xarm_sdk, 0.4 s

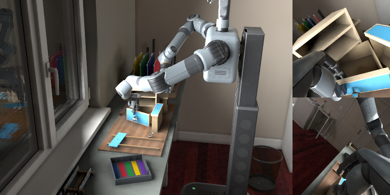R 330 -67 217, -5 25 -97, -17 95 26, 25, tips 17 26 124, 25 67 125, 6 67 125, -13 40 66. L 523 -22 84, -9 -7 -99, 7 99 -8, 10, tips 12 -32 123, 24 -56 123, 6 -62 126, -14 -42 56. Base. Camera 98 1905 967, 17 -91 -37, -98 -18 1
right.set_servo_cartesian([330.2, -67.2, 216.7, 165.0, -0.3, -169.9])
right.set_gripper_position(218)
right.move_thumb(16.9, 26.0, 123.6)
right.move_index(25.4, 67.4, 124.7)
right.move_middle(5.6, 66.9, 124.7)
right.move_ring(-13.1, 40.4, 66.3)
left.set_servo_cartesian([523.4, -22.1, 84.4, -175.7, -4.9, 175.8])
left.set_gripper_position(93)
left.move_thumb(12.1, -32.3, 123.2)
left.move_index(24.3, -56.1, 123.4)
left.move_middle(5.6, -62.4, 125.9)
left.move_ring(-13.5, -42.5, 56.2)
base.move(0.0, 0.0, 0.0)

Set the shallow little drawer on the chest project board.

right.set_servo_cartesian([330.2, -67.0, 216.7, 165.0, -0.3, -169.9])
right.set_gripper_position(220)
right.move_thumb(17.0, 26.1, 123.5)
right.move_index(25.1, 67.4, 124.7)
right.move_middle(5.6, 67.4, 124.6)
right.move_ring(-13.2, 40.4, 66.4)
left.set_servo_cartesian([523.4, -21.5, 84.3, -175.7, -4.9, 175.9])
left.set_gripper_position(202)
left.move_thumb(15.7, -26.3, 123.1)
left.move_index(25.5, -64.7, 124.4)
left.move_middle(5.6, -67.1, 124.9)
left.move_ring(-13.5, -41.4, 63.5)
base.move(0.1, 0.0, 0.0)
